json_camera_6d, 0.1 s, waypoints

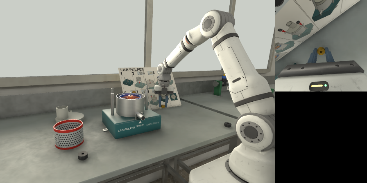R 157 84 975, -1 98 21, 100 3 -5, 27. Camera 332, 2 -98 -21
{"arm": {"position": [0.157, 0.084, 0.975], "rotation": [0.056, -0.207, 0.977, 0.998, 0.026, -0.051], "gripper": 0.027}}

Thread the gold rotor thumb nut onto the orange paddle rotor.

{"arm": {"position": [0.126, 0.050, 0.951], "rotation": [-0.051, -0.209, 0.977, 0.999, 0.003, 0.053], "gripper": 0.019}}
